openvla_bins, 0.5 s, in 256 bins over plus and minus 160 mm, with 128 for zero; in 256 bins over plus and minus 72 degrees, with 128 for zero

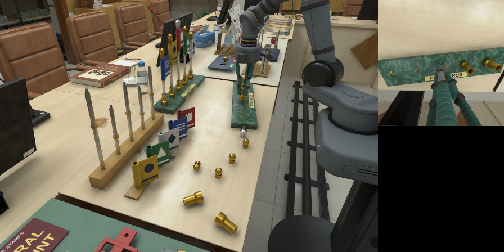R 239 -153 1152, 0 86 52, -48 -45 75, 20. Base. Camera 535, 0 -86 -52

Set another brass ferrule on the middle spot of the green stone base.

128 129 129 128 128 128 21 128 128 128
